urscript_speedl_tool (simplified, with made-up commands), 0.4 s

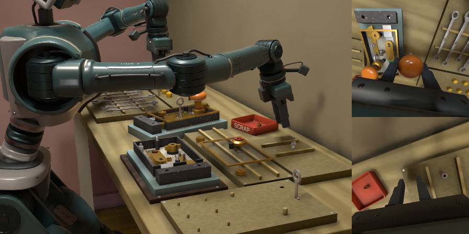R 285 407 1354, 23 96 12, 24 7 -97, 28. L -65 312 1610, 0 100 0, -32 0 95, 51. Base. Camera 460, -1 27 96, 100 3 0

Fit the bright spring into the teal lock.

right: speedl(in_tool([0.012, 0.182, -0.008, -0.11, -0.13, -0.06]), a=5)
right: rq_move(191)
left: speedl(in_tool([0.000, 0.000, 0.000, 0.00, 0.00, 0.00]), a=5)
left: rq_move(160)
set_base([0.000, 0.000, 0.000])
